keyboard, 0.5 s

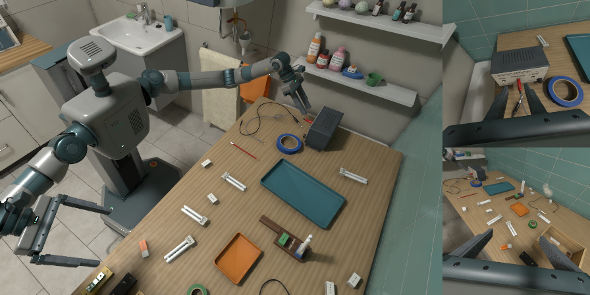R -324 646 245, 76 65 6, 8 1 -100, 128. L 405 778 907, 55 74 -38, -57 0 -82, 44. Base. Camera 884, 0 76 65, 100 0 0

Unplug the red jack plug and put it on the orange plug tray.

L> d17 f35 s21
